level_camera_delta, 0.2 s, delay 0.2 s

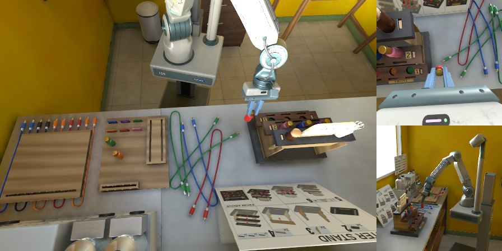R 253 571 306, 2 94 -34, -100 0 -6, 17. Base. Camera 740, 1 92 40, 100 -1 0

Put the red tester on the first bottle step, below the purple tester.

R604493531500500500483 B500500500
